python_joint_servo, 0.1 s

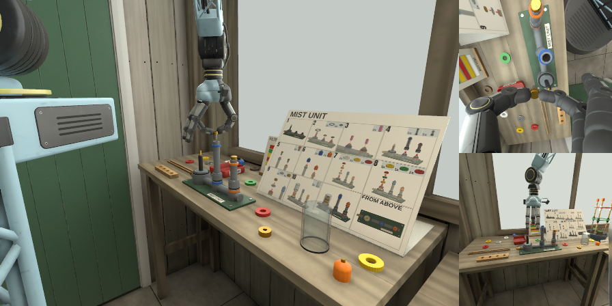R joints 52 33 39 123 -35 35 -116, 562 -177 190, 0 1 -100, -62 79 0, 12, tips 0 -20 158, 30 96 176, 0 15 160, -30 94 177. Torso joints 544. Camera -216 -461 312, 93 28 -23, 28 -96 -1
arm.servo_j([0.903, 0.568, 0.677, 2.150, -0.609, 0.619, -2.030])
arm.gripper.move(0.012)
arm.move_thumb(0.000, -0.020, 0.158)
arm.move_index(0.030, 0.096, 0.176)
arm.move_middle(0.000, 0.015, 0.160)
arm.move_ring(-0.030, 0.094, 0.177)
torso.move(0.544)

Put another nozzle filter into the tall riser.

arm.servo_j([1.001, 0.505, 0.714, 2.209, -0.572, 0.615, -2.100])
arm.gripper.move(0.000)
arm.move_thumb(0.000, -0.016, 0.156)
arm.move_middle(0.000, 0.008, 0.156)
